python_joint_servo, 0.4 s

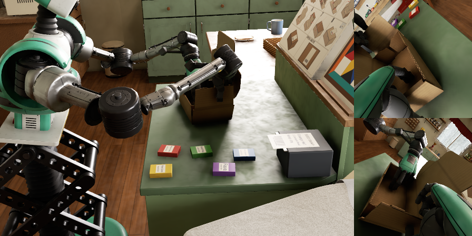R joints 87 44 -65 79 119 -69 -55, 585 -104 103, 4 28 -96, 12 95 28, 29, tips 16 17 107, 16 78 108, 6 44 75, -10 40 66, -22 39 60. L joints 62 33 -39 92 80 -86 -48, 543 101 17, 9 2 -100, -4 100 2, 90, tips 15 6 125, 23 -99 125, 6 -99 125, -10 -40 66, -21 -39 59. Torso joints 183. Base. Camera 336 -1266 567, 9 90 -42, 99 -12 -5
right.servo_j([1.511, 0.761, -1.129, 1.376, 2.071, -1.201, -0.964])
right.gripper.move(0.029)
right.move_thumb(0.016, 0.017, 0.107)
right.move_index(0.016, 0.078, 0.108)
right.move_middle(0.006, 0.044, 0.075)
right.move_ring(-0.010, 0.040, 0.066)
right.move_little(-0.022, 0.039, 0.060)
left.servo_j([1.080, 0.584, -0.686, 1.612, 1.400, -1.497, -0.846])
left.gripper.move(0.090)
left.move_thumb(0.015, 0.006, 0.125)
left.move_index(0.023, -0.099, 0.125)
left.move_middle(0.006, -0.099, 0.125)
left.move_ring(-0.010, -0.040, 0.066)
left.move_little(-0.021, -0.039, 0.059)
torso.move(0.183)
base.move(0.000, 0.000, 0.000)

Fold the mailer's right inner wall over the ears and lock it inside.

right.servo_j([1.518, 0.807, -1.160, 1.323, 2.100, -1.252, -1.046])
right.move_thumb(0.016, 0.016, 0.107)
right.move_middle(0.006, 0.043, 0.075)
right.move_ring(-0.010, 0.040, 0.065)
right.move_little(-0.021, 0.039, 0.060)
left.servo_j([1.088, 0.576, -0.720, 1.604, 1.361, -1.508, -0.838])
left.gripper.move(0.089)
left.move_index(0.025, -0.099, 0.126)
left.move_middle(0.007, -0.098, 0.126)
torso.move(0.181)
